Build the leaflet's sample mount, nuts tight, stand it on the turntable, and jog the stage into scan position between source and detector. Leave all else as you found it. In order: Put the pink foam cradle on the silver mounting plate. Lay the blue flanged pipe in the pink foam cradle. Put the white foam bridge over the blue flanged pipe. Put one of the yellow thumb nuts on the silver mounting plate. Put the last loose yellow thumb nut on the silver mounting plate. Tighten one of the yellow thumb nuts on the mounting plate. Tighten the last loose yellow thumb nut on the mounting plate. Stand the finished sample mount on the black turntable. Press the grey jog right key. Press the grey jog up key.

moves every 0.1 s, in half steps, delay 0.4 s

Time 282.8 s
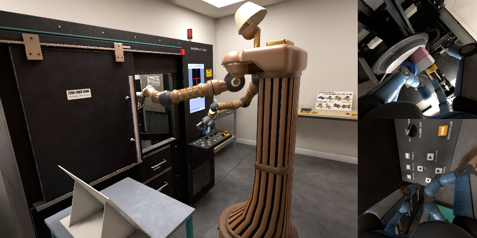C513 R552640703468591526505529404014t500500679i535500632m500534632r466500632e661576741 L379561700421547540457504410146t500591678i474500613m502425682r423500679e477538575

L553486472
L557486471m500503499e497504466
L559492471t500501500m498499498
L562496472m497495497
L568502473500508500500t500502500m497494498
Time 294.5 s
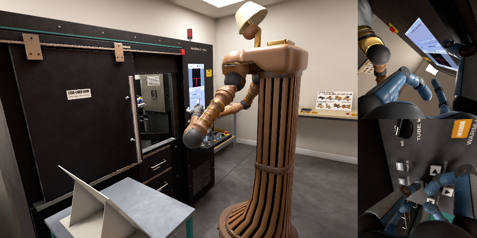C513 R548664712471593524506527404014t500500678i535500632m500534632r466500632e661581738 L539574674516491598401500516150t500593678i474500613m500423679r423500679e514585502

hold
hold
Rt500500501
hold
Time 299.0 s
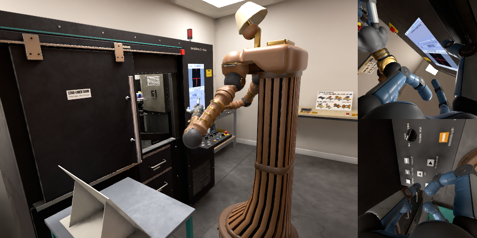C513 R554641706470593523507526404014t500500679i535500632m500534632r466500632e665574743 L539574674516491598401500516150t500593678i474500613m500423679r423500679e514585502

hold
hold
hold
hold
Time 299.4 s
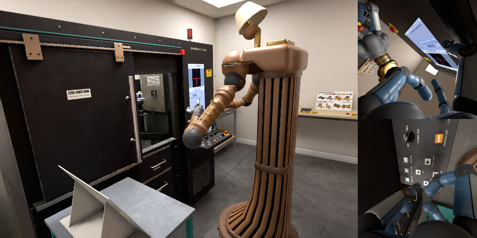C513 R556639705471593523507526404014t500500679i535500632m500534632r466500632e665574743 L539574674516491598401501516150t500593678i474500613m500423679r423500679e514585502

hold
hold
hold
hold
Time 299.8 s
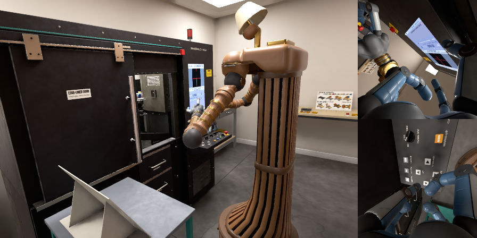C513 R556639705471593523507526404014t500500679i535500632m500534632r466500632e665574743 L539574674516491598401500516150t500593678i474500613m500423679r423500679e514585502

hold
hold
hold
hold
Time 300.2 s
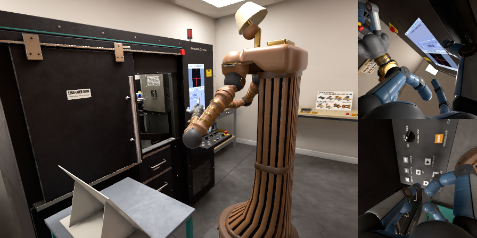C513 R556639705471593523507526404014t500500679i535500632m500534632r466500632e665574743 L539574674516491598401501516150t500593678i474500613m500423679r423500679e514585502

done
